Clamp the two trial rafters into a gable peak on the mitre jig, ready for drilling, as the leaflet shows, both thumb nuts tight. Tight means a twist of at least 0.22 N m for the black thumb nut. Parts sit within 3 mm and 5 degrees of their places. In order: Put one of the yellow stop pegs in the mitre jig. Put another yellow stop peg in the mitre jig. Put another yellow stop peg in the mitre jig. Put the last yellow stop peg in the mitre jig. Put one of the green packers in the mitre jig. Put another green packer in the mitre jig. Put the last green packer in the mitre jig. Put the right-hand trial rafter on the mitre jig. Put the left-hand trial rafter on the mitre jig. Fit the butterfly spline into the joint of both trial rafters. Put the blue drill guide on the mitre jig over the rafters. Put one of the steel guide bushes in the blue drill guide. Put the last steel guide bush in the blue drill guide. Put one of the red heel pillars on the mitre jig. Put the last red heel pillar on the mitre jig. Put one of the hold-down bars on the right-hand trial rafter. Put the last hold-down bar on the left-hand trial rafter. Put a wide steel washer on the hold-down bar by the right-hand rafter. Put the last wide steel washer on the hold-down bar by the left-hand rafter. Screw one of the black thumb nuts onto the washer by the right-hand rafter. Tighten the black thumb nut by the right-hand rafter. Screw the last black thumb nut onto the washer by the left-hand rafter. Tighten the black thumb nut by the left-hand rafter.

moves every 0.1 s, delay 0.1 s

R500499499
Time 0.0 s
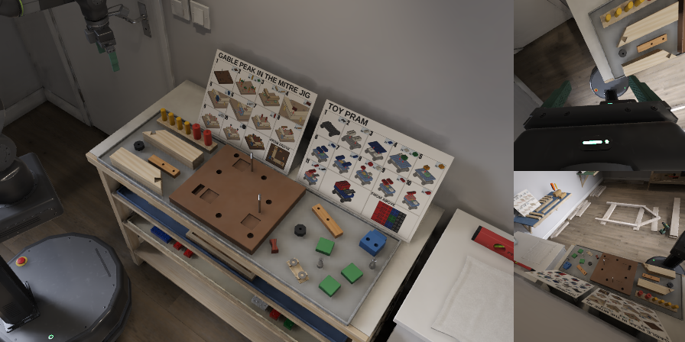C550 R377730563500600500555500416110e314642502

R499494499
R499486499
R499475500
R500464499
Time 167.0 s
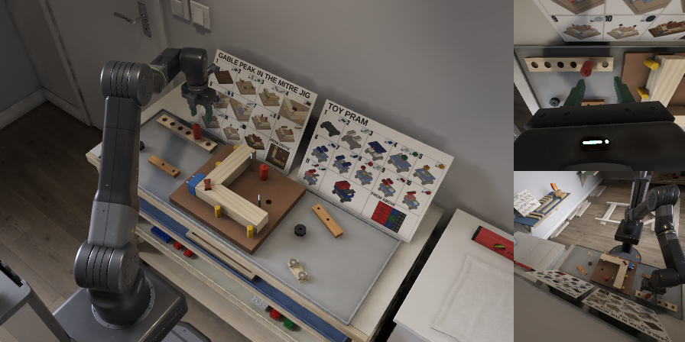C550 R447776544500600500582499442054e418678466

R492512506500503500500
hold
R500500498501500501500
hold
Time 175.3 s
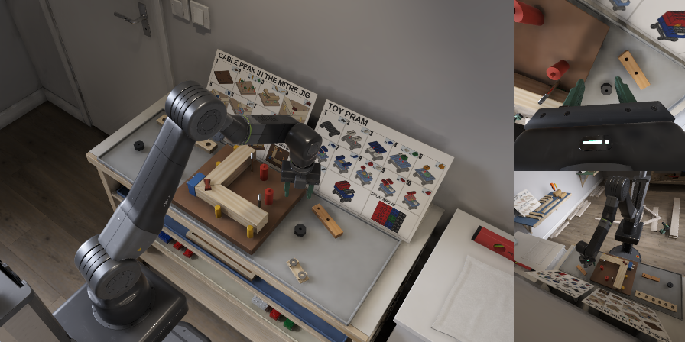C550 R531785462499600500600501497056e465669430

R529513490500478500500
R529515490500477500500
R529516489500478499500
R528518490501479499500
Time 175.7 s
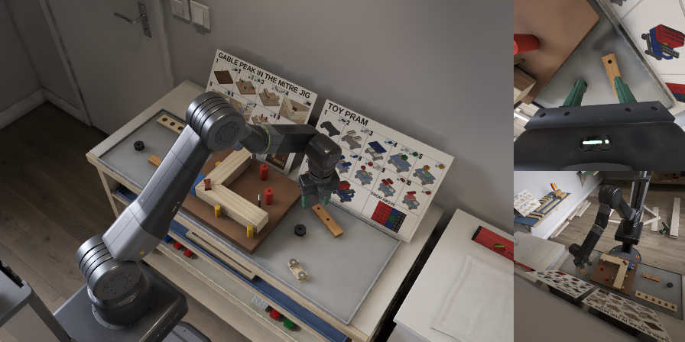C550 R544792458499600500595501531056e475678430

R523518492501483499500
R515517494500488499500
R507512497500493499500
R502505499
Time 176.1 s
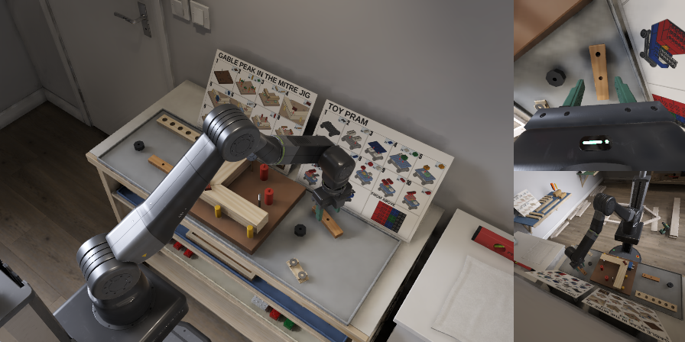C550 R552799455500600500587500549056e482685430

R500500500500500500500
hold
hold
R498507499
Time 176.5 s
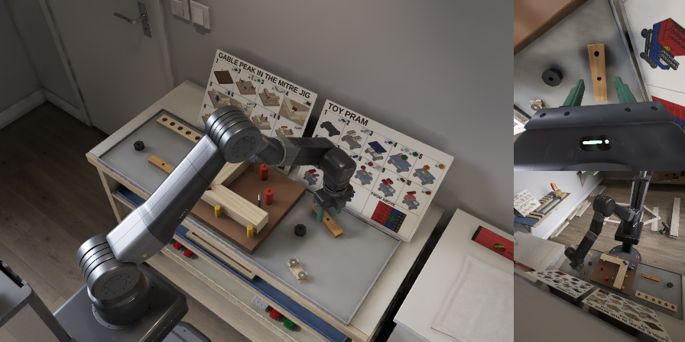C550 R552799455500600500587500549056e482685431

R498516499500500499500
R499518499
R499514500
R499507500
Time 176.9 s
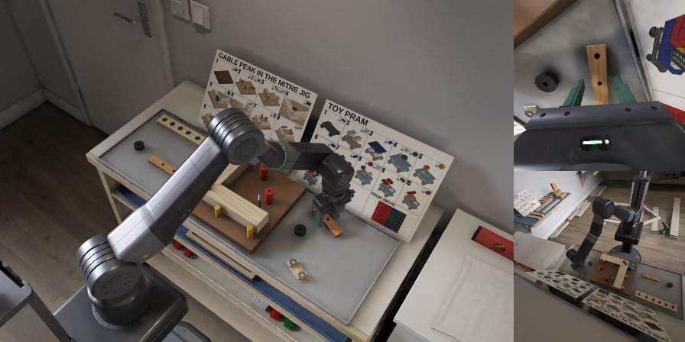C550 R552806455500600500587500549056e484689432

hold
hold
R499499500500500500460
R499499500499500500460
R499499499500500500460
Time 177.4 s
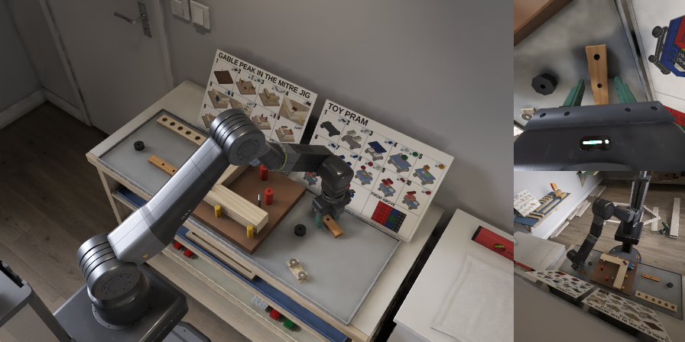C550 R552807455500600500587500549056e484689432

R499499499500500500500
R499499499500500500460
R499499500500500500490
R499499500500500500490
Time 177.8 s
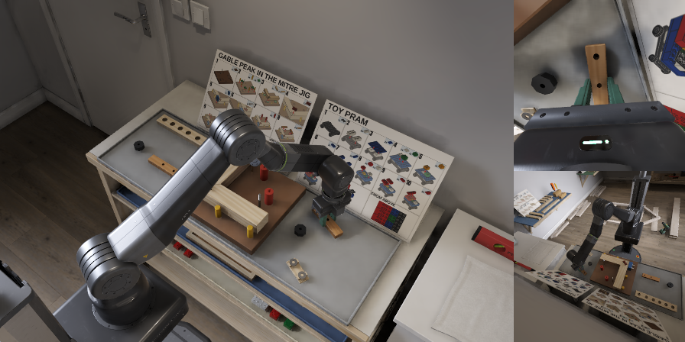C550 R552807455500600500587500549029e484689432

R499499500500500500490
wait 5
R498499500
hold
hold
hold
R498489500
R496478501500501499500
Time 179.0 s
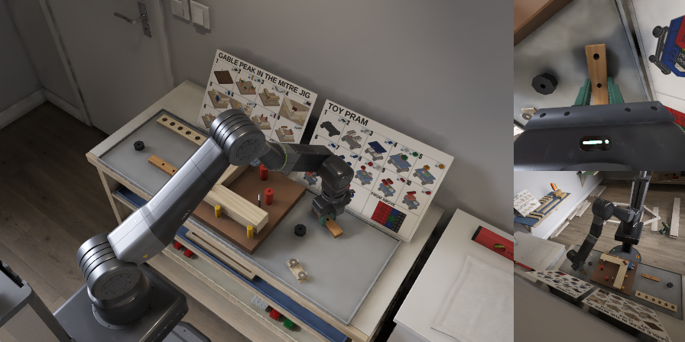C550 R552807455500600500587500549029e484688432

R490465501500505499500
R483457502500510500500
R475457502500515500500
R470463503500518500500
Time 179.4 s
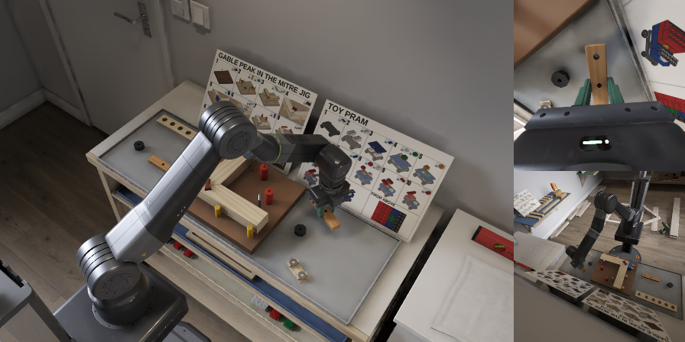C550 R547791456501600500592499539029e474676429

R468470503500519501500
R467476503500520501500
R467480503500520500500
R467482503500519500500
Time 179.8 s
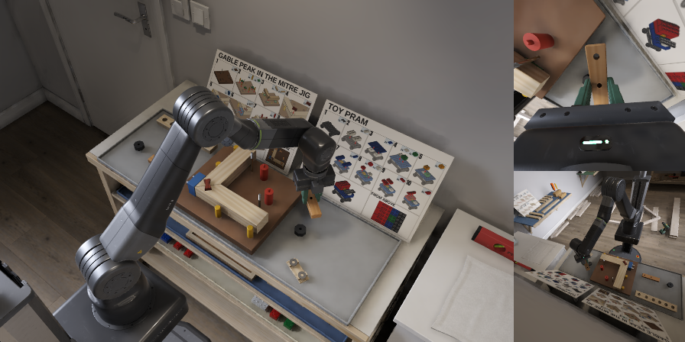C550 R533779457501600500599499511029e463665426

R468485503500519501500
R468487503500520501500
R468489503500520500500
R468491503500519500500
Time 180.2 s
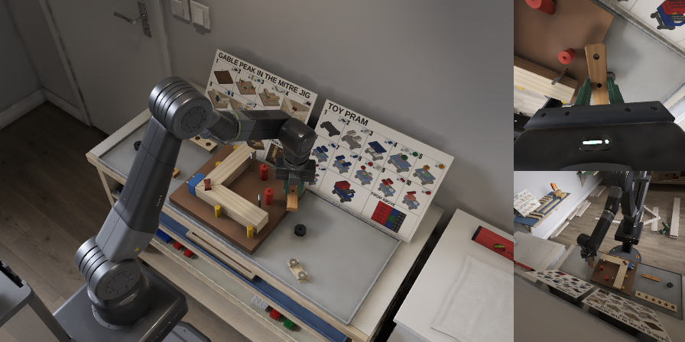C550 R518773459500600500597500477029e453658424

R468493503500519500500
R468495503500519500500
R469498502500519500500
R472502502500518500500
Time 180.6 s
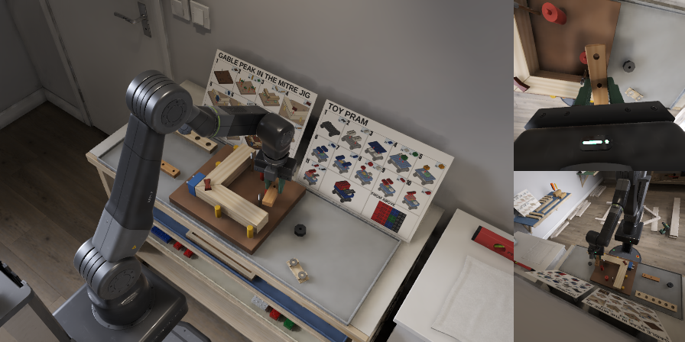C550 R506771460501600500589499454029e444653422

R479506502500513501500
R487509501501508500500
R493507499
R497502499500501500500
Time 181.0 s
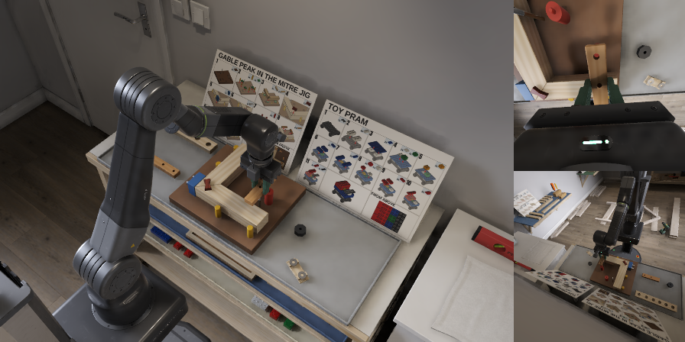C550 R498774461501600500579499439029e441653423

R499499499
hold
hold
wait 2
R500499499
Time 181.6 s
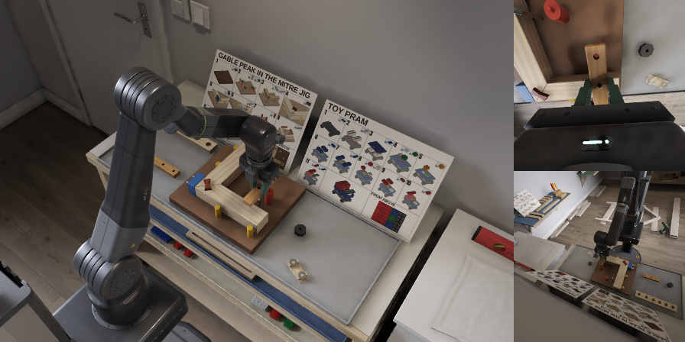C550 R498774461500600499579499439029e442653423

hold
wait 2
R499504498
R500508498501500500500
R500510498
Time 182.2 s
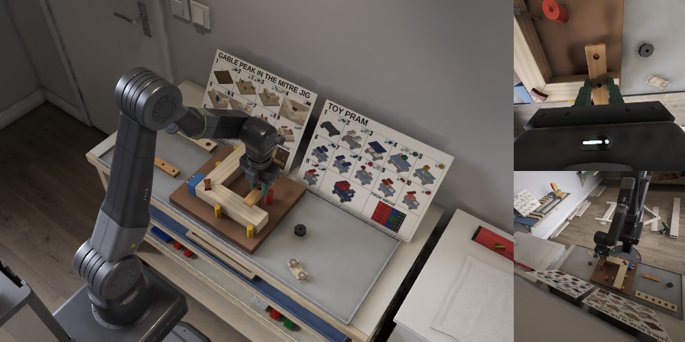C550 R498776460500600500579500439029e443653423

R499512499
R499516500
R499518500
R499515499
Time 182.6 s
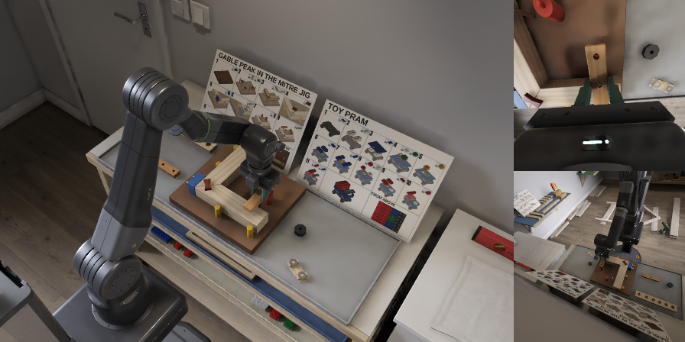C550 R498783461500600500579500439029e446656427

R499511499
R499505499
hold
hold
R499501499500500500511
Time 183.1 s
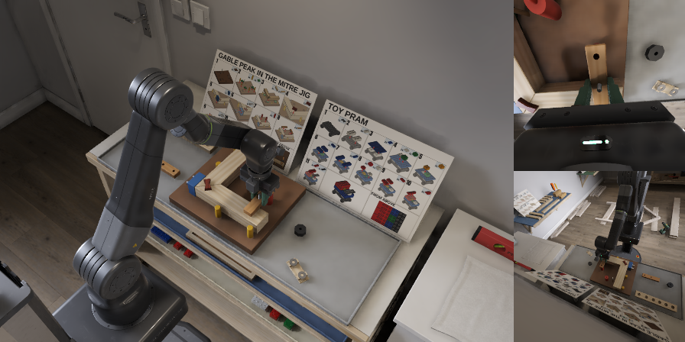C550 R498786460500600500579500439029e447657428

hold
hold
hold
R500494500
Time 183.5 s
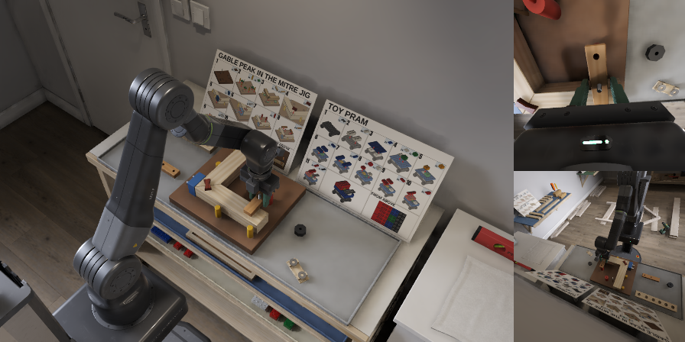C550 R498786460500600500579500439040e447657428

R500484500
R499474499
R498467499
R493469503500503500516
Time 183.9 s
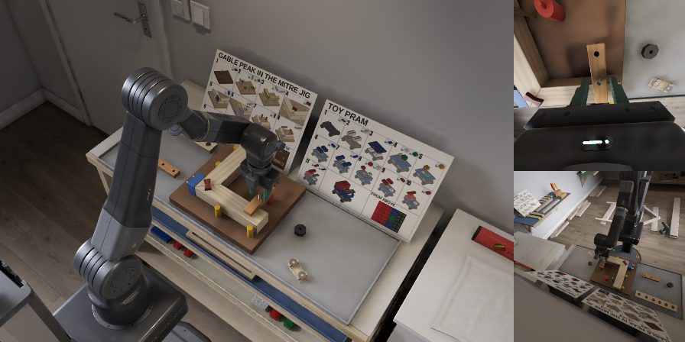C550 R498776460500600500579500439040e442653423

R484478510500508500500
R475489516500513500500
R468495520500517500500
R465499521500519501500
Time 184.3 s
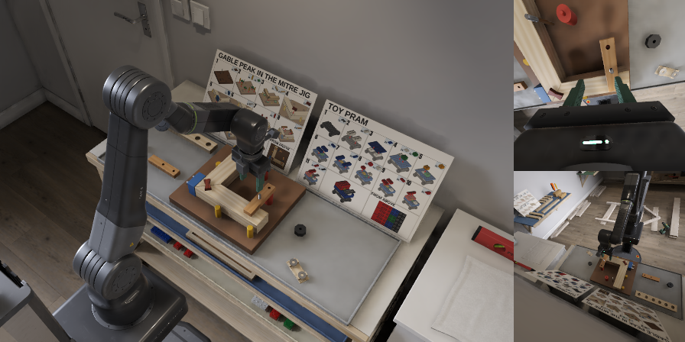C550 R489770467500600500567500425056e435650422

R464502522500519501500
R464504522500519500500
R464506522500519500500
R465507522501519500500
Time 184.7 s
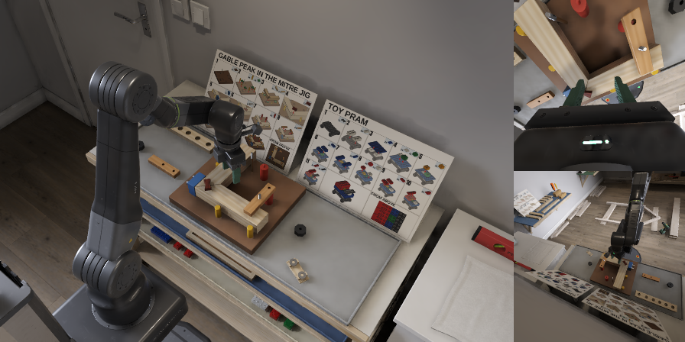C550 R473772477500600500542499409056e428650426

R465507522501519500500
R465508521500519501500
R465509521500519501500
R465510522501519500500
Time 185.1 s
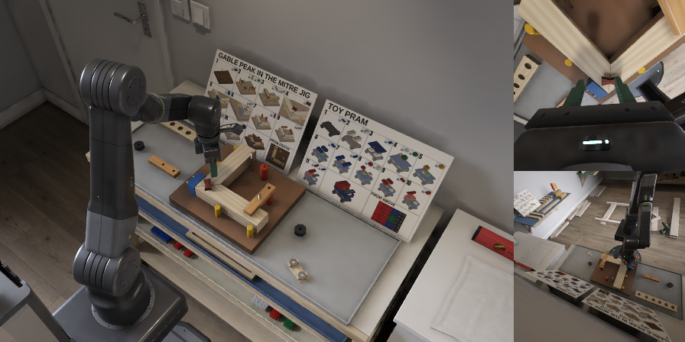C550 R458776487500600499515499401056e423652432

R464510522501519500500
R465511522501519501500
R465511522501519501500
R465513521500518500500
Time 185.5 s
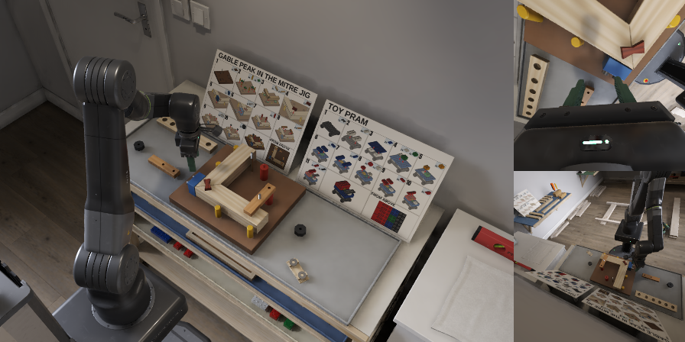C550 R443781497500600500486500401056e416655439

R465514521500518500500
R465515522501519500500
R465516522501519501500
R466518521500519501500
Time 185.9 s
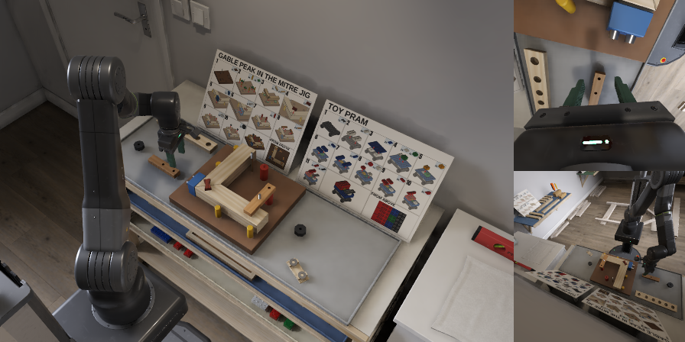C550 R427788507500600500459500409056e409660448

R467521520500518500500
R473522516501515500500
R483520510501509501500
R492514504501505501500
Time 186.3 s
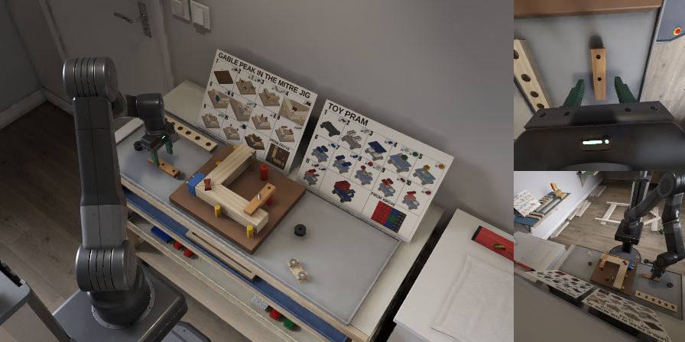C550 R416797514500600500440500420056e403667457

hold
R499500499
hold
hold
R501508499
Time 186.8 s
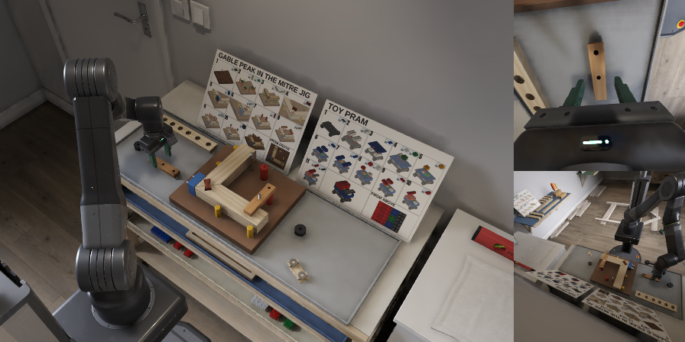C550 R415799515500600500439500421056e402668458

R502517499
R501519499
R501514499
R500507499
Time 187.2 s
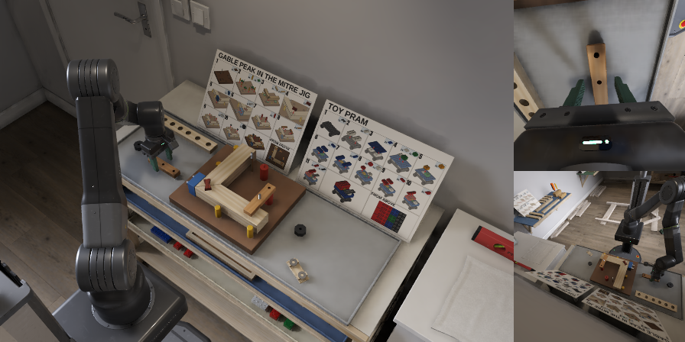C550 R415806515500600500439500421056e402672462

R500502499
hold
R500499499500500500460
R500499499500500500460
R500499499500500500460
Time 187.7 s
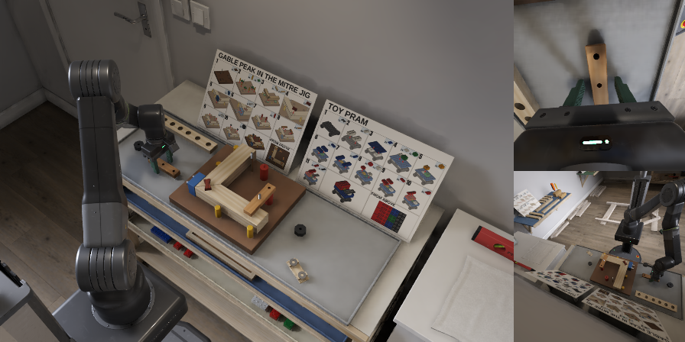C550 R415807515500600500439500421055e402673462

R501499499500500500460
R501499499500500500471
hold
hold
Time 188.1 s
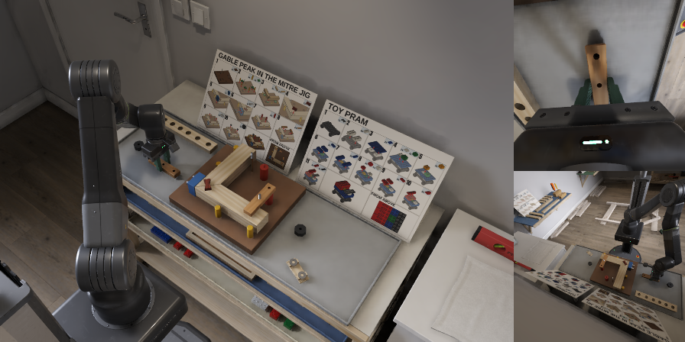C550 R416807515500600500439500421029e402673462

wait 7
R501490498
R503479498
R509467497
R516460497
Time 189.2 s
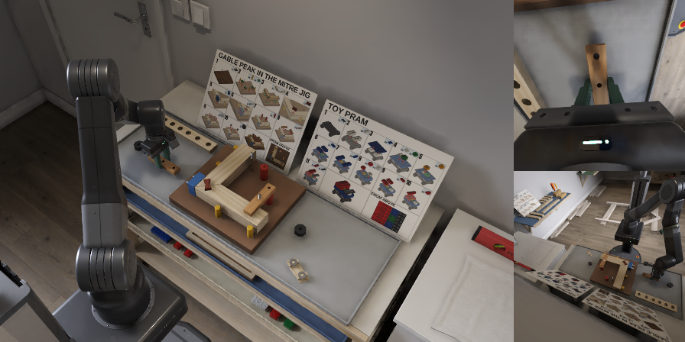C550 R417799515500600500439500421029e404668458

R526459496
R534463494
R540467493
R543471493
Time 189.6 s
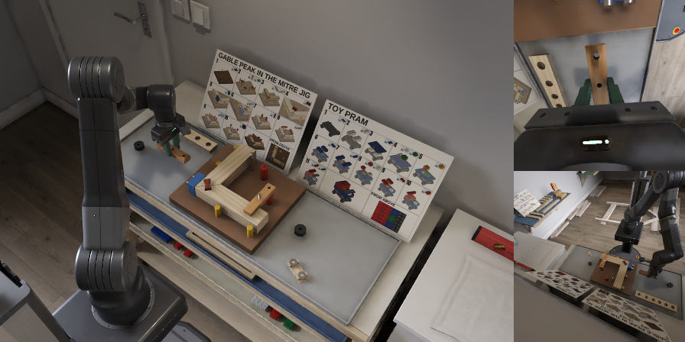C550 R431783513499600500439500421029e411661448

R545476493
R547479493
R549482492
R550484492
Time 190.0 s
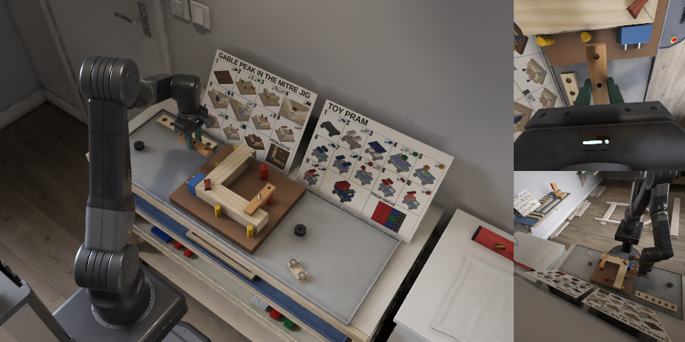C550 R452774510499600500439500421029e420658444

R550487492
R550489492500500499500
R550493492
R550496492
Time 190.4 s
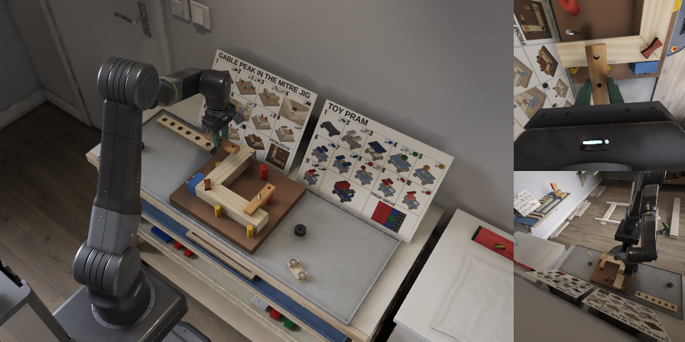C550 R473769507500600500439500421029e430659442

R548501493
R543506493
R530511495
R517511497
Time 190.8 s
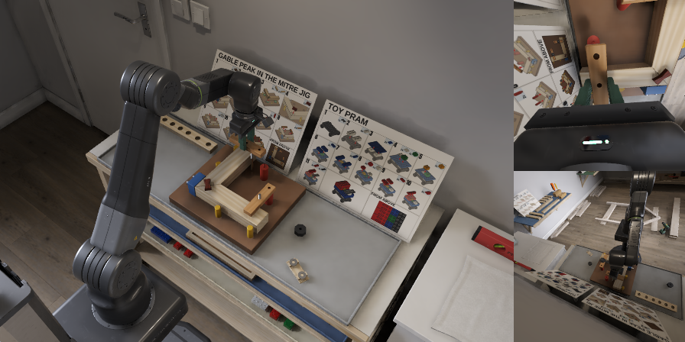C550 R492773504500600500439500421029e440664444

R506507498
hold
hold
hold
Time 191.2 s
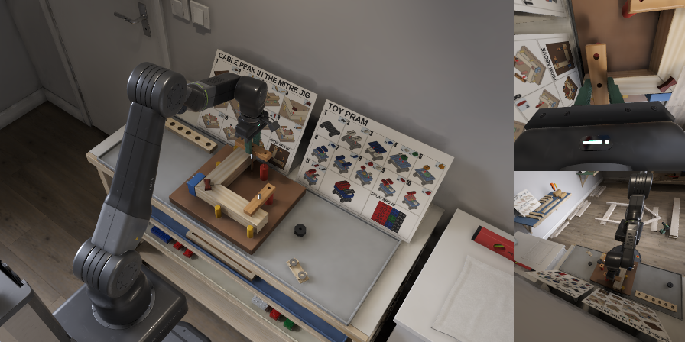C550 R493774504500600500439500421029e441665445

hold
hold
hold
R499500500
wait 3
R499503499
R498508498
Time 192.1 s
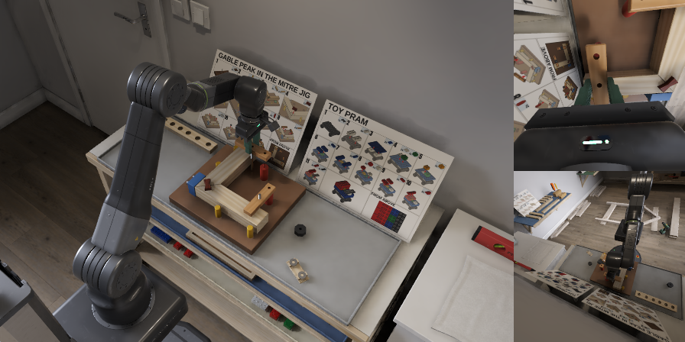C550 R493774504500600500439500421029e441666446

R498511498
R499512499
R499515499
R499518499
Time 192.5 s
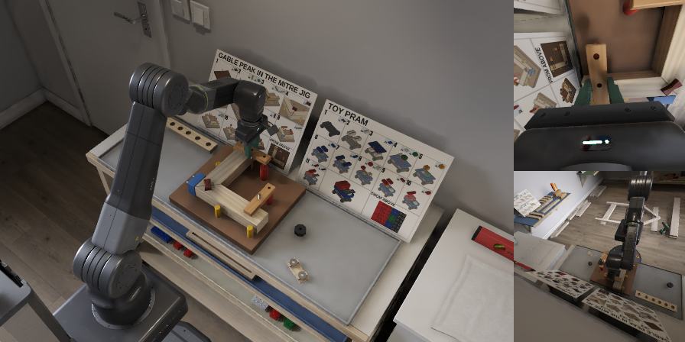C550 R493780504500600500439500421029e442668448

R500516499
R500511499
R500505499
R499501499
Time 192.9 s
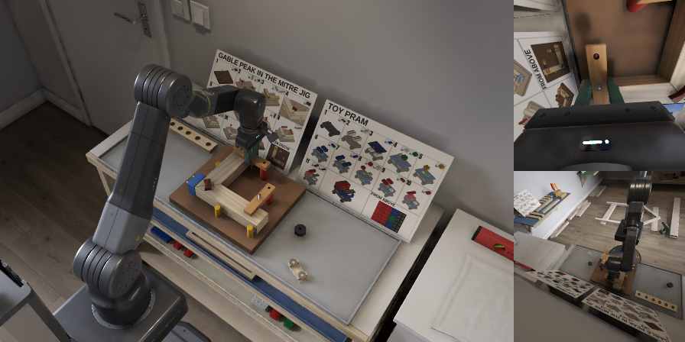C550 R493786504500600500439500421029e444670450

hold
hold
R499500499500500500511
hold
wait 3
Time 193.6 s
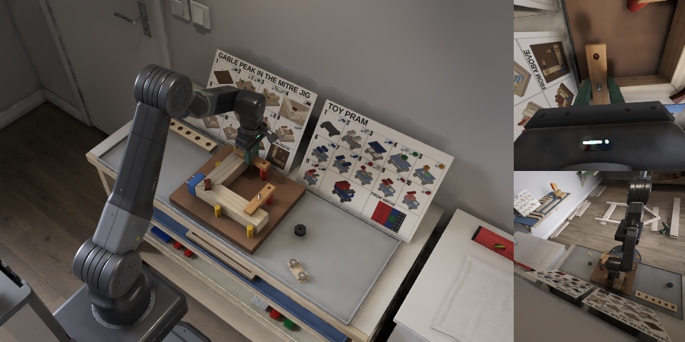C550 R493786504500600500439500421040e444670450

hold
R500494499
R500486499
R501477495500498500500
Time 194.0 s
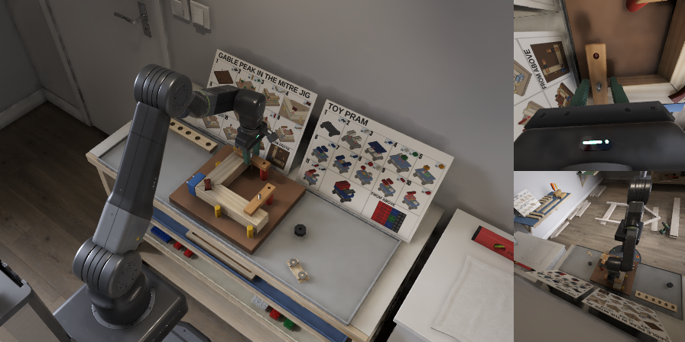C550 R493783504500600500439500421040e443669449

R504472488500495500500
R508475476500491500496
R513483463500487500500
R516492454500484500500
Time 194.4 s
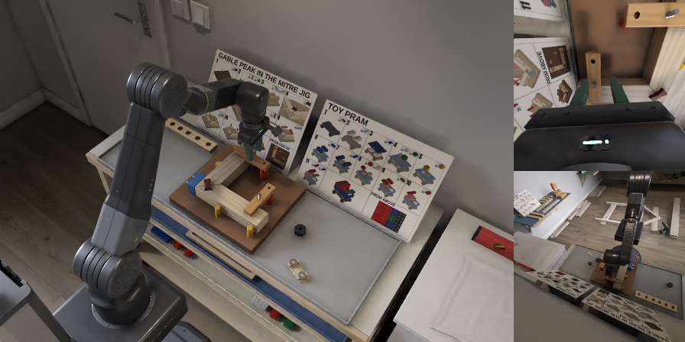C550 R496774494500600500450500414040e442662440

R517499450500482500500
R517503450500482500500
R517506451500482500500
R517508451499482500500
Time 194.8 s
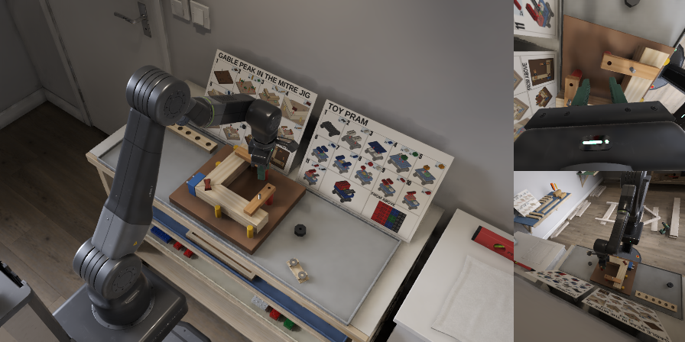C550 R504775473500600501475501403036e446657429

R517510451499482500500
R517512452500483499500
R516513453500483499500
R516514453499483500500
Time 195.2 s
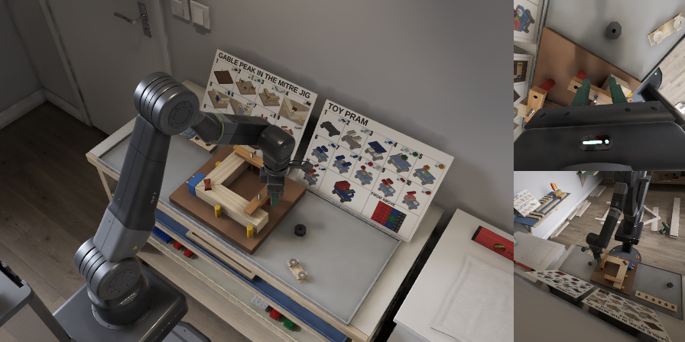C550 R511780452500600501501501400036e452657422

R516516453499483500500
R515518453500483499500
R515520454500483499500
R514522457499484500500
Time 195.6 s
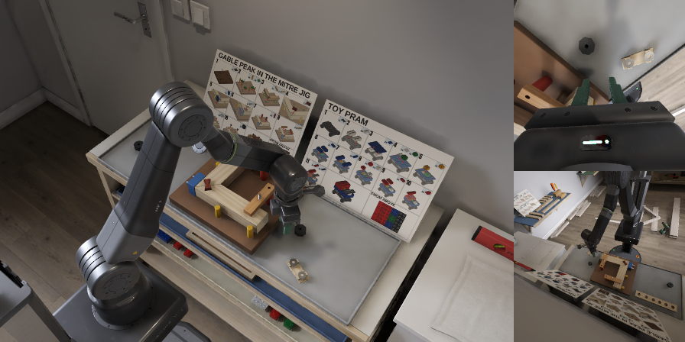C550 R518788431500600501527501404036e460659416

R513524461499486500500
R510523470500489499500
R506520482500493499500
R502513491
